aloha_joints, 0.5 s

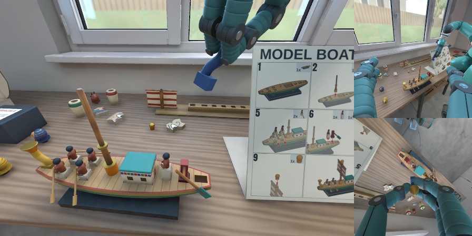R joints 107 84 -82 142 102 -59 -28, 319 -133 278, 15 33 -93, -34 90 27, 3, tips 0 -12 145, 12 9 147, -12 7 146. L joints 7 45 63 123 -51 90 -116, 278 354 433, 50 -86 -11, -86 -51 -1, 126, tips 0 75 145, 12 -74 147, -12 -74 147. Torso joints 477. Base. Head -20 33. Camera 191 -31 291, 79 -29 -55, -34 -94 0
[0.131, 0.778, 1.104, 2.152, -0.896, 1.575, -2.021, 1.00, 0.000, 0.075, 0.145, 0.012, -0.074, 0.147, -0.012, -0.074, 0.147, 1.865, 1.474, -1.433, 2.478, 1.774, -1.034, -0.491, 0.02, 0.000, -0.012, 0.145, 0.012, 0.009, 0.147, -0.012, 0.007, 0.146, 0.477, 0.000, 0.000, 0.000, -0.349, 0.577]

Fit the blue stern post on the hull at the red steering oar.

[0.130, 0.777, 1.102, 2.151, -0.898, 1.576, -2.022, 1.00, 0.000, 0.075, 0.145, 0.012, -0.074, 0.147, -0.012, -0.074, 0.147, 1.777, 1.143, -1.586, 2.327, 1.634, -1.179, -0.972, 0.00, 0.000, -0.010, 0.145, 0.012, 0.006, 0.146, -0.012, 0.006, 0.146, 0.478, 0.000, 0.000, 0.000, -0.348, 0.576]
